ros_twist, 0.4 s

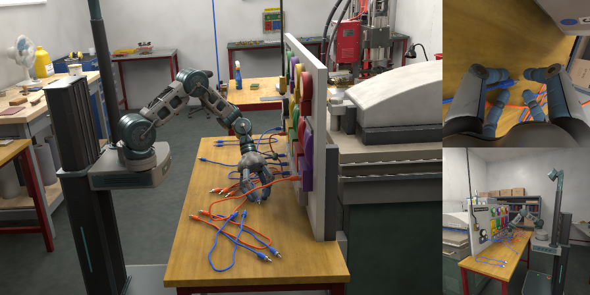R 535 -164 831, 18 -66 -73, -54 -69 48, 43, tips 0 -31 157, 31 0 157, 0 31 158, -31 0 157. Base. Camera 522 -1462 1522, -8 93 -36, 100 6 -7

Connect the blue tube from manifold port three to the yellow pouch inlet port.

twist: {linear: {x: -0.005, y: 0.002, z: -0.006}, angular: {x: 0.00, y: -0.03, z: -0.41}}
gripper: {position: 0.039}
thumb: {thumb_x: 0.000, thumb_y: 0.012, thumb_z: -0.002}
index: {index_x: -0.013, index_y: 0.000, index_z: 0.000}
middle: {middle_x: 0.000, middle_y: -0.012, middle_z: 0.001}
ring: {ring_x: 0.012, ring_y: 0.000, ring_z: -0.001}
cmd_vel: {linear: {x: 0.000, y: 0.000}, angular: {z: 0.000}}
